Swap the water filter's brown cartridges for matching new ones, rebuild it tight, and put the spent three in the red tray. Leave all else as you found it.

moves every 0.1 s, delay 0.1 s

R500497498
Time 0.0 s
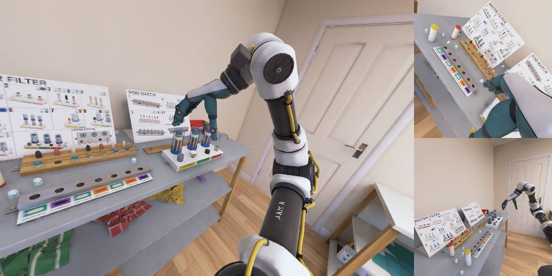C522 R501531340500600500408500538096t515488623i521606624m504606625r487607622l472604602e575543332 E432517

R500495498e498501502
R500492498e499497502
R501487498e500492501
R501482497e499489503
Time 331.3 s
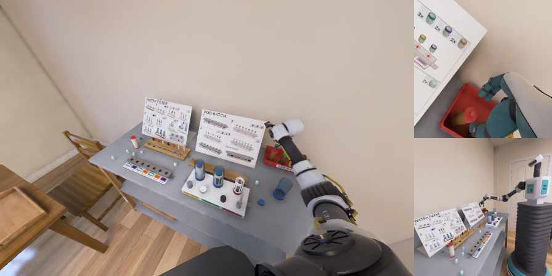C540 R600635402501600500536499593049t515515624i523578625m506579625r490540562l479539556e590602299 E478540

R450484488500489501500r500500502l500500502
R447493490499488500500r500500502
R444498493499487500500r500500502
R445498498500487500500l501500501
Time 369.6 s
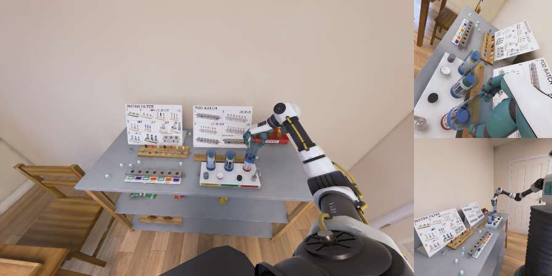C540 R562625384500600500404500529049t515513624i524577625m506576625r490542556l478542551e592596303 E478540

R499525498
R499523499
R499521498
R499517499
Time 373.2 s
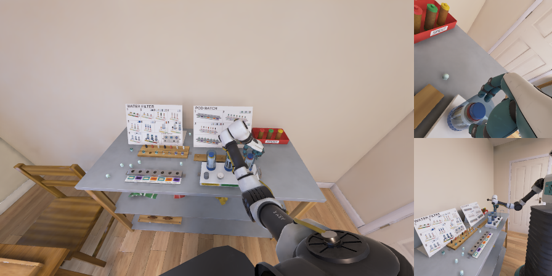C540 R563642384500600501600500501049t515513624i524576625m506576625r490543556l478542551e545618307 E478540

hold
hold
R498502499t503528494i499486497m500486496
R497501499498499500500t501510499i500495499m500495499
R497501500t500499500i500501500m500501500
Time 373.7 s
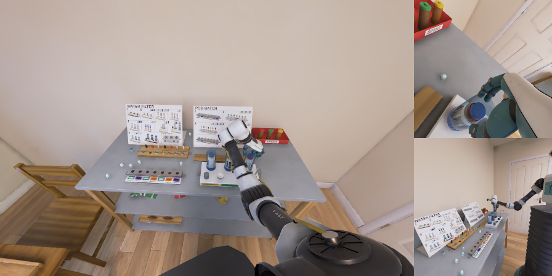C540 R563642384501600501600499500050t515512624i524577625m506576625r490543556l478542551e544617307 E478540

R497501500499495501500t500497500i500503500m500503500
R497500500499477501500t500496500i500505500m500505500
R497500499499457501500t500495500i500508500m500507500r500498503l501498502
R499499498500446500500t500498500i499505500m500507500r500497504l500499503
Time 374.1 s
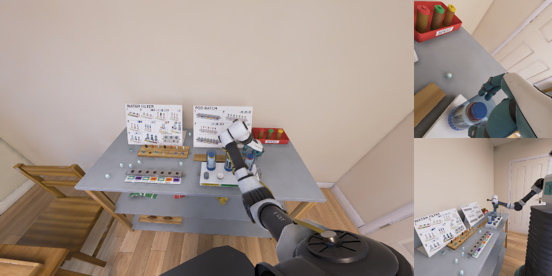C540 R563642384500600500596500528060t515507624i524583625m506582625r490543557l478542551e548621301 E478540

R500498498500443500500t500501500m500503500r500498506l500499504
R500498498500443500500i500499500l500499503
R499498499500443500500t500502500m500499500l501497504
R498498499500444501500r500500502l501498503
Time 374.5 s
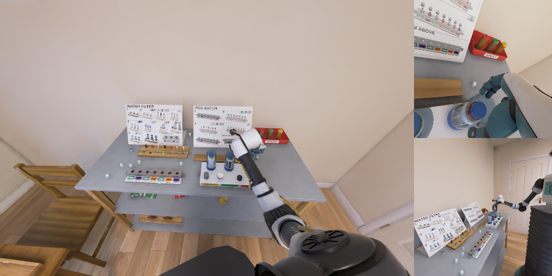C540 R563642384501600500549500587062t515508624i524584625m506585625r490540562l478539556e569624290 E478540

R498498499500444501500t500501500r500500502
R499498499500444501500r500500502l500500502
R499498499500446501500r500500502
R499497499500449501500l500501501
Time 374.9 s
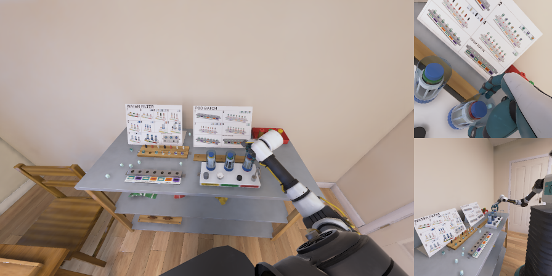C540 R562643384501600500476500597061t515509624i524584625m506585625r490540565l479538559e593610286 E478540

R499498500500452501500
R500498501499454501500
R500498501499456501500
R500498500500455501500
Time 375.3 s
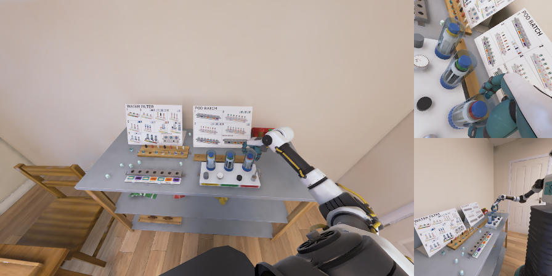C540 R562642384501600500423501564061t515509624i524584625m506585625r490540566l479539559e596602293 E478540

R499498500500452501500
R499498500500450500500
R498498499500450500500
R498498499500451500500
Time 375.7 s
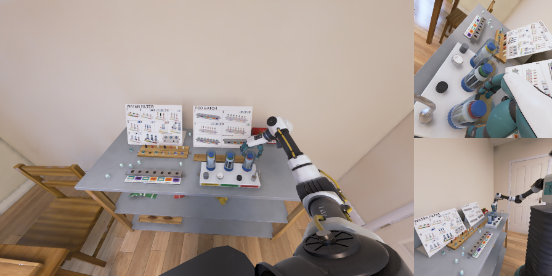C540 R562643384500600501400500503061t515509624i524584625m506585625r490540566l479539559e581601308 E478540

R498497498500459500500
R498497497499475499500
hold
R501498497500499499500
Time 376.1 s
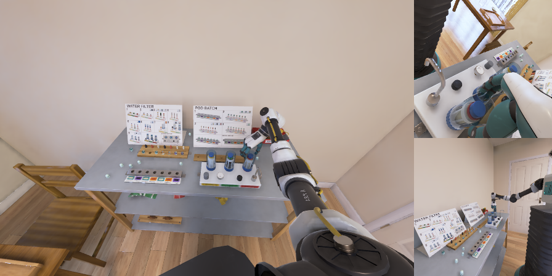C540 R562642384500600500406500465061t515509624i524584625m506585625r490540566l479539559e569596318 E478540

hold
hold
Rt500504500i500496500m500496500
Rt500505500i500495500m500495500
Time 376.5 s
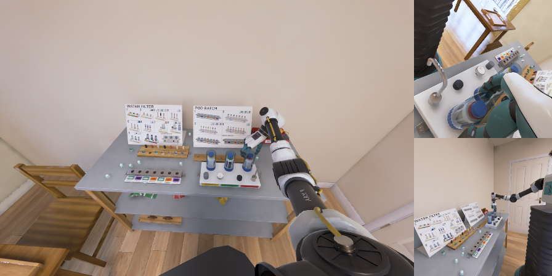C540 R562642384500600500406500465059t515510624i524583625m506584625r490540566l479539559e569596319 E478540

R499498498500501500500t500505500i500495500m500495500
R500498498500505500500t500505500i500495500m500495500
R500499498500520499500t500499500i499500500m500495500
R501499498500537499500t501505500i499497500m500497499
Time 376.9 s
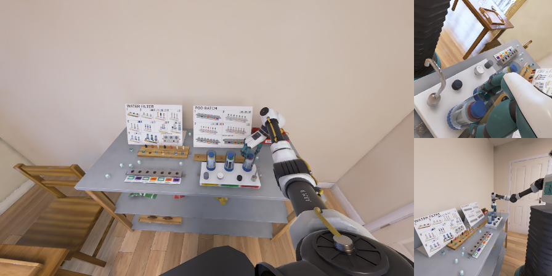C540 R562642384500600500403500475053t515512624i524580625m506579626r490540566l479539559e572598316 E478540

R501498497501547500500t501520498i499490499m500492498r500500498l500500498
R501498497501551500500t503533493i499484497m500486496r500500497
R500498498500551500500t504536491i498481497m500482495l501500497
R499498498500549501500t505536490i498479496m500480494r500500497
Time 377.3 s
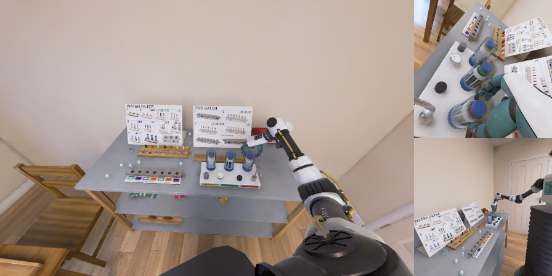C540 R562643384501600500408501540049t514515624i524579625m506579625r490540563l479539557e591602298 E478540

R498498498501546501500t505535490r500500497l501501498
R497498498501545500500l501501498
R497498498501546500500r500500497l500500498
R497498499500548500500l500500498
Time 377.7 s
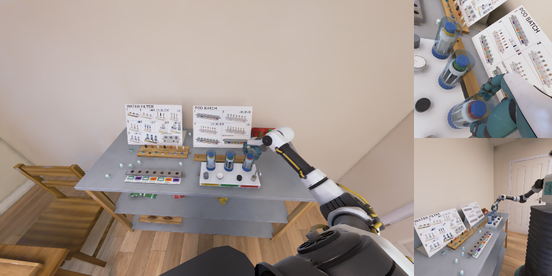C540 R562643384501600500448501585049t514515624i524579625m507579625r490540560l479540554e598604288 E478540

R497498499501553500500
R497498499501556500500r500501498l500501498
R498498499501558500500
R498498500500557499500
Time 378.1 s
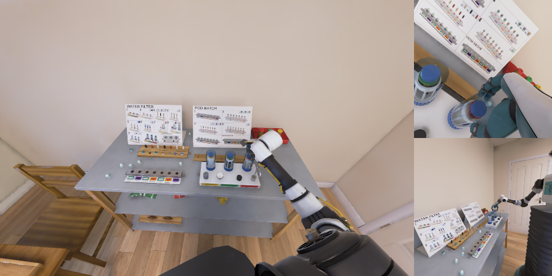C540 R562643384499600500519500598049t514515624i524579625m507578625r490541558l479541552e581619287 E478540

R498498500500557499500t506536490r499501499l500501499
R497498500500558499500
R498498500500558499500
R498498501500558499500t507537490m499482495r500501499
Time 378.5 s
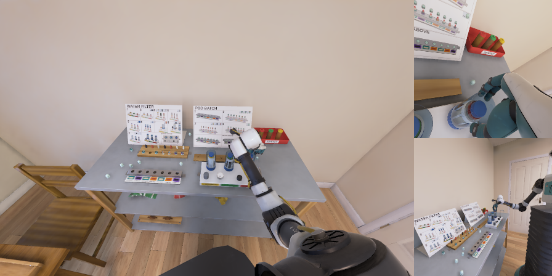C540 R563643384499600500582501557049t514514624i524578625m507578625r490542557l478542551e556624296 E478540

R498498501500557499500
R498498501500546499500
R498498501500526499500
hold
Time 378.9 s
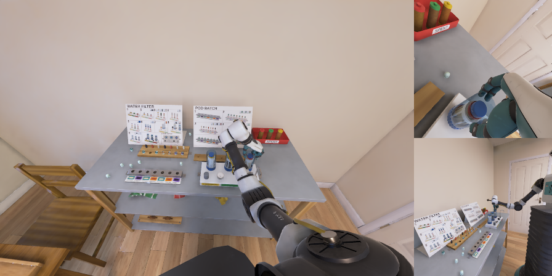C540 R563643384500600500600500501049t514515624i524578625m506578625r490542556l478542551e544618307 E478540

hold
hold
R499498499
hold
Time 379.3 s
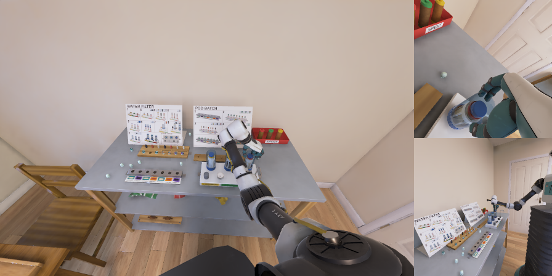C540 R563643384500600500600500500049t515514624i524579625m506578625r490542556l478542551e544618307 E478540

hold
hold
R499498499500500500500
hold
hold
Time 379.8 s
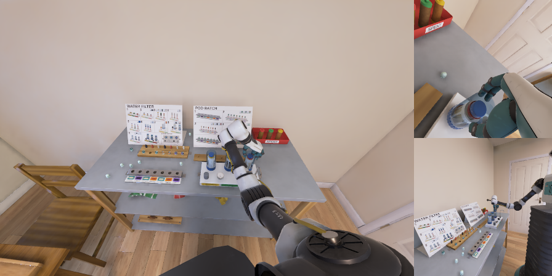C540 R563643383499600500600501500049t516514625i524578625m506577625r490542556l478542551e544618306 E478540

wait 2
R499498499
hold
Rt503537489r500501500
hold
Rt502523495i499488498m500489497
R499498501t500504500i500498500m500498500r500499500
Rt500498500i500502500m500502500
R499497501500499500500t501497500i500504500m500504500
R499497500500490500500t501493500i500507500m500507500r500500501l500499501
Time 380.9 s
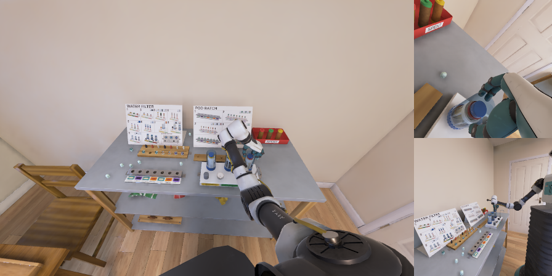C540 R563643384500600500600500500053t515512624i524581626m506580626r490542556l478542551e544617307 E478540

R499498500500471500500t500494500i500506500m500507500r500500503l500500503
R500499498500454500500t499498500i500501500m500503500r500499504l500499503
R500498497501445500500t499501500m501499500r500498507l501498506
R500497497501444500500t499502500r500499505
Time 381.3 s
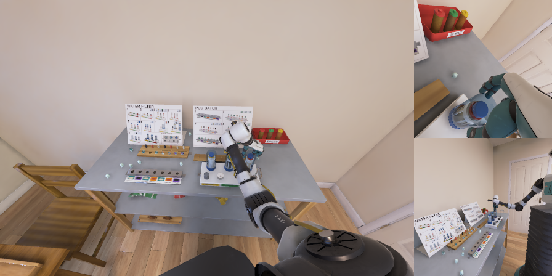C540 R563643384500600499591501542064t516507624i524586626m506586626r490541560l478541554e554624297 E478540

R500498498501443500500m500499500r500499504l500500503
R500498499500443500500t500501500r500500502l500500502
R499499499500443500500t500501500r500500502
R498498499500444501500
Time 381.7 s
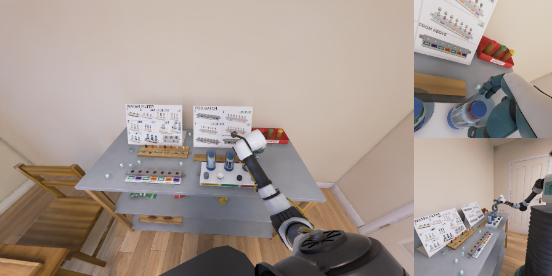C540 R563643384501600500535500594061t515508624i524584626m506584626r490540565l478539559e578621287 E478540

R498498499500445501500
R499498499500447501500
R500498500500451501500
R500498500500453502500
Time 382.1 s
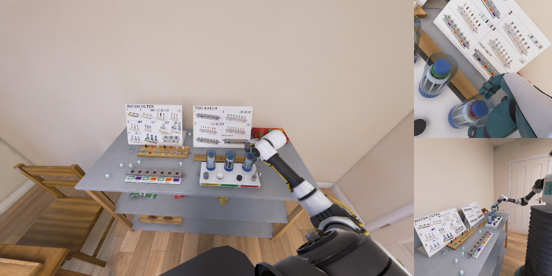C540 R562643384501600500463500593061t515509624i524584626m506584626r490540566l479539559e597606287 E478540

R500498501500455501500
R500498501500455501500
R500498500499454500500
R499498500499452500500
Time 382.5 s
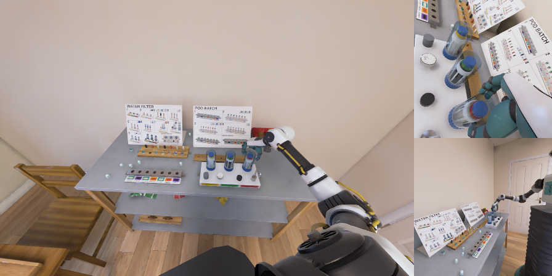C540 R562643384501600500416500554061t515509624i524584626m506584626r490540566l479539559e593602296 E478540

R499498500500450500500
R498498499500450501500
R498498499500450500500
R498497498500463500500
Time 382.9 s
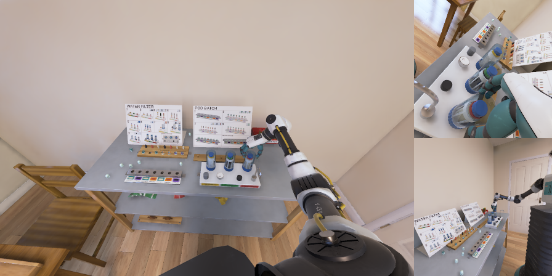C540 R562643384499600500401499490061t515509624i524584626m506584626r490540566l479539559e575599313 E478540

R498497497500481499500
hold
hold
hold
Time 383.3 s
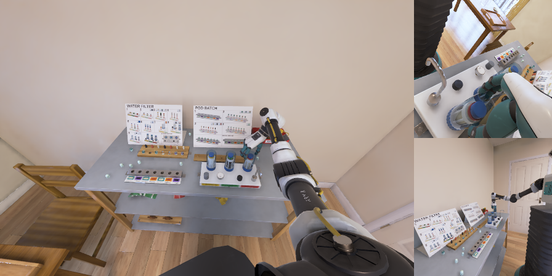C540 R562643384500600501406500465061t515509624i524584626m506584626r490540566l479539559e570596317 E478540

hold
Rt500502500i500498500m500497500
Rt500505500i500495500m500495500
R499498498500501500500m500495500
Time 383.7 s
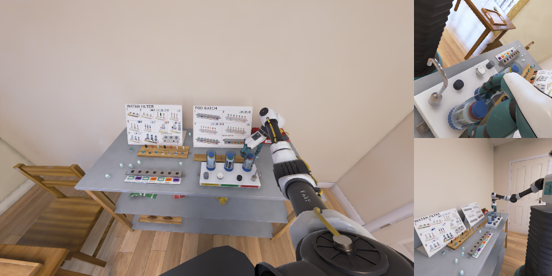C540 R562643384500600500406500466058t515510624i524583626m506583626r490540566l479539559e570596318 E478540

R500498498500504500500t500504500i500495500m500495500
R500498498500520500500t500499500i500495500m500494500
R501498498500537500500t500502500i499499500m500498500
R501498498500548500500t501516498i499493499m500493498r500500498l500500499
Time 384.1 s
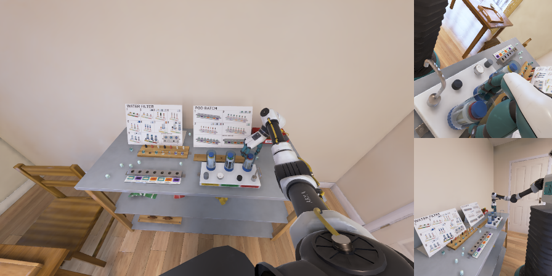C540 R562643384500600500402500482053t515511625i524579626m506579626r490540566l479539559e578600311 E478540

R501498498500551500500t502531494i498487498m500487496r500500497l501500497
R500499498500551500500t503535491i498481496m500481494
R499498498501549500500r500500497l501501497
R499498498501547500500t503535491i498479496m499478494r500500497
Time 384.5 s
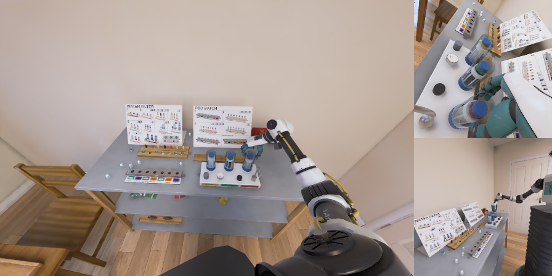C540 R562643384501600499412501547049t515515624i524579625m507579626r490540563l479539557e595602295 E478540

R499498499501546500500r500500497l500500498
R499498499501545500500t504535490r500500497l500500498
R499498499501548500500
R499499499500552500500t504536490m500480493r500501497l500501498
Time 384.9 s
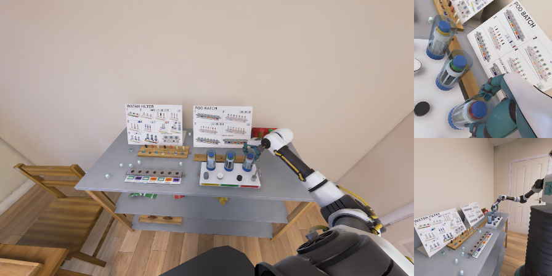C540 R562643384500600500455500589049t515515624i524578625m506579626r490540559l479540554e597606286 E478540

R499498499500556500500
R499498499500558499500
R499498499500558499500r499501499l500501499
R499498498500557499500
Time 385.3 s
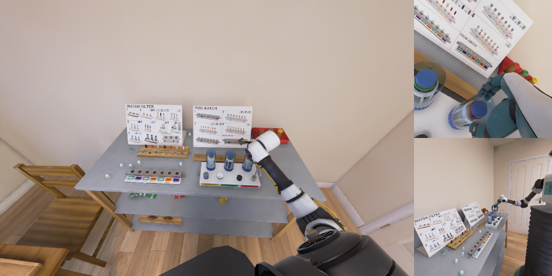C540 R562643384499600500528500596049t515514624i524578625m507578626r490541557l479541552e574622288 E478540

R499498498500557499500
R499498498499557499500m499480494r500501499l500500499
R499498499499556499500
R499498499499557499500
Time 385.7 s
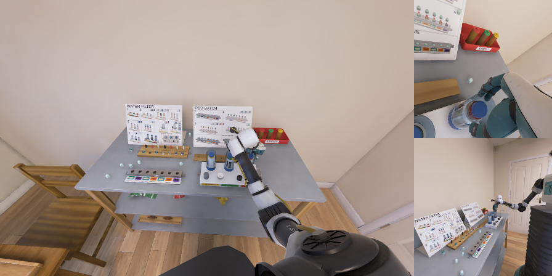C540 R563643384499600500587501549049t515514625i524578625m506578625r490542556l478542551e551623299 E478540

R498498498500545498500
R498498498500525499500
hold
hold
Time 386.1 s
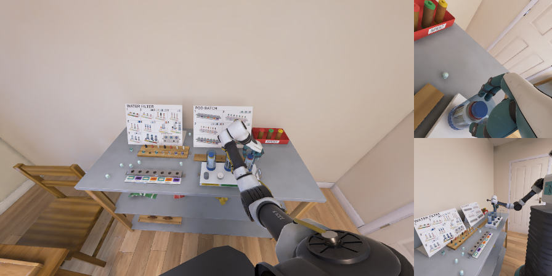C540 R563643384500600500600500500049t515514624i524578625m506578626r490542556l478542551e544618306 E478540

hold
Rt502519497i499490499m500490498
Rt499500500i500499500m500499500
R499497499500498500500t500498500i500502500m500502500
R499498499500495500500t500496500i500504500m500504500
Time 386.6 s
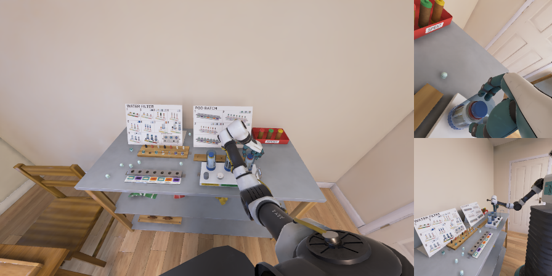C540 R562643384500600500600500500052t515513625i525579626m506580626r490542556l478542551e544618306 E478540

R499498499500477500500t500493500i500507500m500507500r500499502l500499501
R500498499500458500500t500495500i499506500m500506500r500497503l501497503
R501498498500447500500t500498500i499501500m500501500r500499506l501498505
R501498498500444500500t500501500r500499504
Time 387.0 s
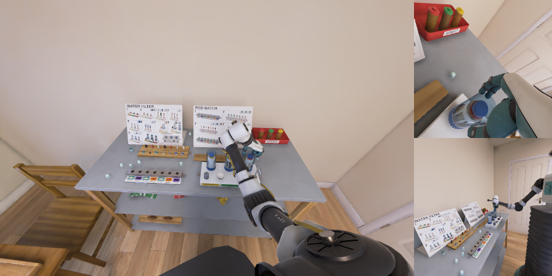C540 R563643384500600500593500537065t515507625i524586626m506587626r490540558l478539553e553623298 E478540

R500498498501444500500t500502500r500500503l500500502
R499498499501443500500r500500502l500500502
R499498499501443500500r500500502
R499498499500443501500r500500502
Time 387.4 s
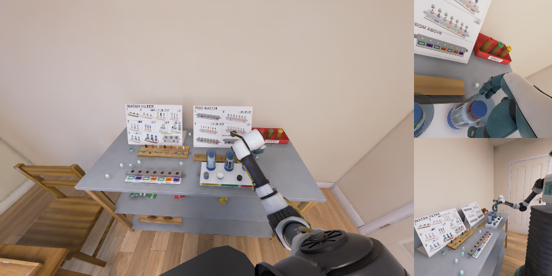C540 R562643384501600500541500591061t515509625i524584626m506585626r490540563l478539557e576622288 E478540

R499498499500444501500r500500502l501500502
R499498499500446501500r500500502
R499498500500450501500r500500502
R499497500500453501500l500500501
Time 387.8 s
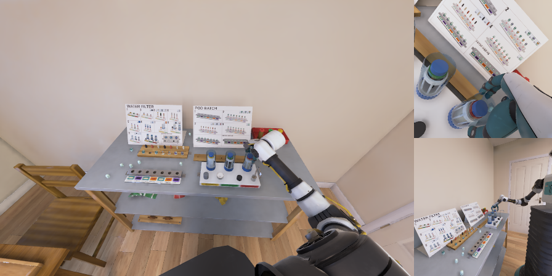C540 R562643384501600500468500595061t515509625i524584626m506585626r490540565l479539559e596607286 E478540

R500497501500454501500
R500498501500455501500
R500498501499454501500
R499498500500453501500
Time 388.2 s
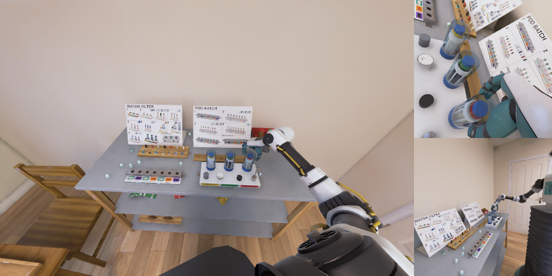C540 R562643384501600500418500558061t515509625i524584626m506585626r490540566l479539559e594602295 E478540

R499498500500450500500
R499499499500449500500
R498498499500449500500
R498497498500459500500
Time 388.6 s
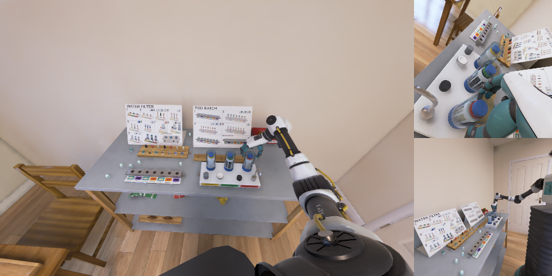C540 R562643384500600500400500494061t515509625i524584626m506585626r490540566l479539559e576599313 E478540

R498497497500477499500
hold
R501498497500499499500
hold
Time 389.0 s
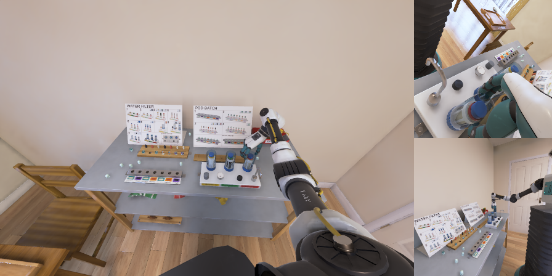C540 R562643384500600500406500466061t515509625i524584626m506585626r490540566l479539559e570596318 E478540

hold
Rt500504500i500496500m500494500
Rm500494500
R499498498500501500500t500504500i500496500m500494499
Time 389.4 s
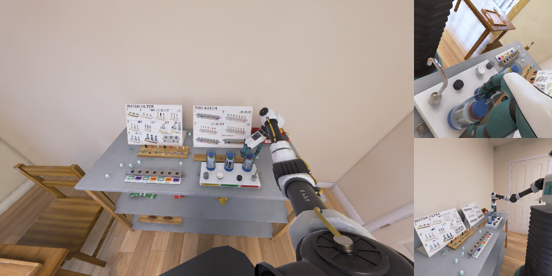C540 R562643384500600500406500466056t515511625i524582626m506582626r490540566l479539559e569596318 E478540

R500498498500505500500t499499500i500495500m500494499
R501498498500520499500i500495500m500499500
R501498498500537499500t500502500i500499500m500499500
R502499497501547500500t501517498i499492499m500492498r500500498l500500499
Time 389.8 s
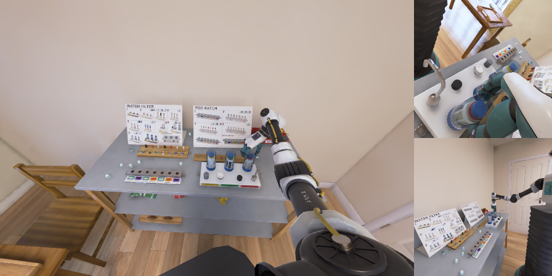C540 R562643384501600500402501481054t515510625i524579626m506579626r490540566l479539559e577600311 E478540

R501499498501552500500t502530494i498486497m500485495r500500497l501500497
R500498498500551500500t503535491i498481496m500481494
R499498498500549500500t503533492r500500497l501501497
R499498499501546501500r500500497
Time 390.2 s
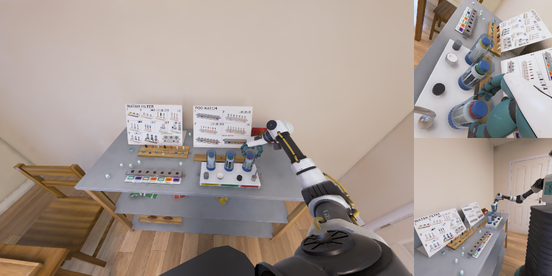C540 R562643384501600499412501547049t514515624i524579625m506579625r490540563l479539557e594602295 E478540

R499498498501545500500r500500497l500500498
R499498498501545500500t504533491r500500497l500500498
R499498499501548500500
R499498499501553500500t505533491m499481494r500501497l500501498
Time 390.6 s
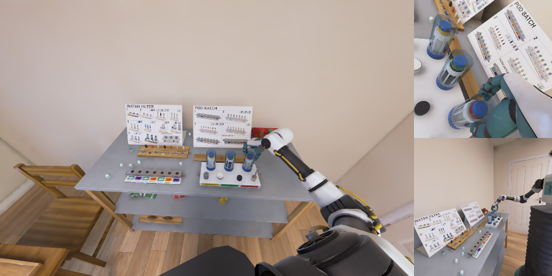C540 R562643384500600500455500589049t514515624i525579625m507579625r490540560l479540554e597607286 E478540

R499498499500556500500
R499498499500557499500
R499498499500558499500i497481496r499501499l500501499
R499498499500557499500
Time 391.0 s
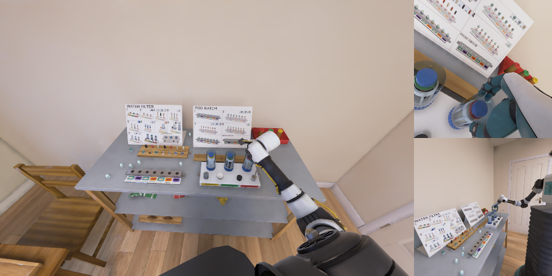C540 R562643384499600500528500596049t515515624i524579625m506578625r490541557l479541552e574622288 E478540

R499498499500558499500
R499498499500558499500m500482495r500501499l500501499
R498498499499557499500
R498498499499557499500
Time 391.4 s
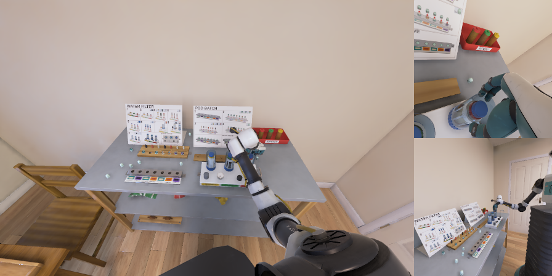C540 R563643384499600500587501549049t516514624i524578625m505578625r490542556l478542551e551623299 E478540

R498498499499545499500
R499497499500525499500
R499497498
hold
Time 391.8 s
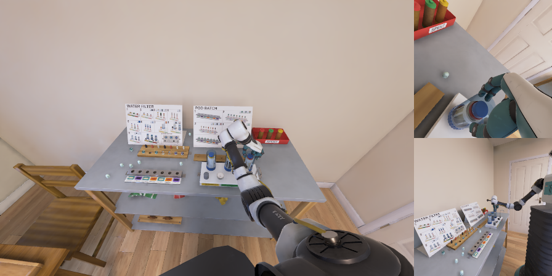C540 R563643384500600500600500500049t515514624i524578625m505578625r490542556l478542551e544618306 E478540

hold
hold
Rt502533492r500501499
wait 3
Rt501517497i499491499m500491498
Rt500499500i500499500m500499500
Rt500498500i500502500m500502500
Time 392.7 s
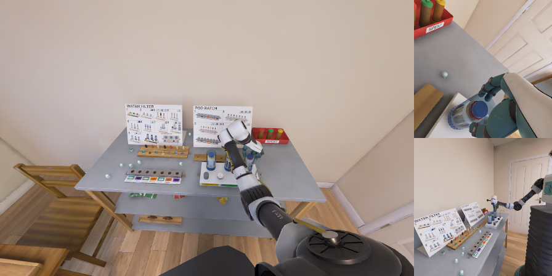C540 R562643384500600500600500500050t515514624i524579625m505578625r490543555l478542551e544618306 E478540

R498497499500495500500t500496500i500504500m500504500
R499497499500477500500t500493500i500507500m500506500r500499502l500499501
R500498498500458500500t500495500i500506500m501506500r500498506l501498505
R501499498500447499500t500499500i500502500r500499504l500499503
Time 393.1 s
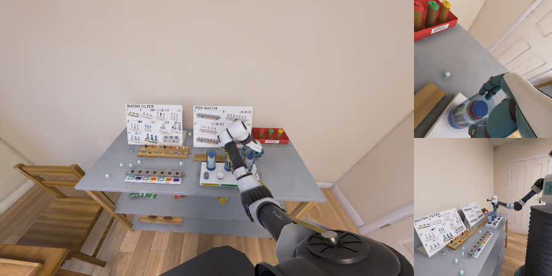C540 R562643384500600500598501520062t515508624i524585625m505584626r490542557l478542551e548622301 E478540

R501498498500444500500i500498500m501500500r500497504l501498505
R500498499500444500500t500502500m500498500r500499505l500500503
R499498499501444500500
R499498499501443501500r500501503l500500502
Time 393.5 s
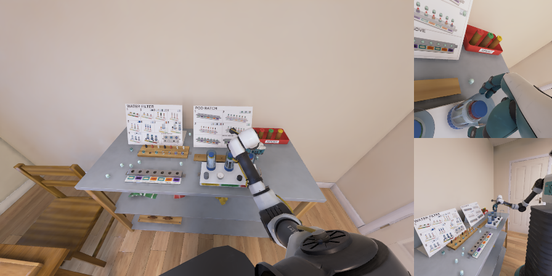C540 R562643384501600499558500582061t515509624i524584625m506585626r490540563l478540557e568624290 E478540

R499498499500444501500r500500502
R499498499500445501500
R499499499500446501500l501500501
R499498499500449501500
